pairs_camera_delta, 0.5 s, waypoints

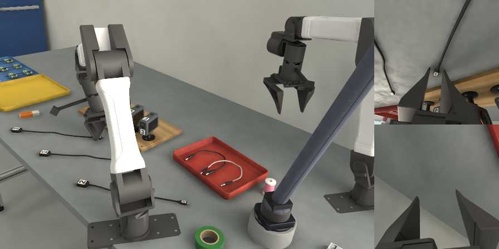R 324 -47 1024, -4 88 48, -97 7 -22, 75. L -287 34 1039, 20 86 47, 0 -48 88, 26. Camera 563, 7 -87 -48

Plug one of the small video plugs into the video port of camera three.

R: position x=+0 y=+0 z=+0 rotation rx=-0.1 ry=+0.1 rz=+0.0 | L: rotation rx=+0.0 ry=-0.2 rz=-0.1 grip=-26
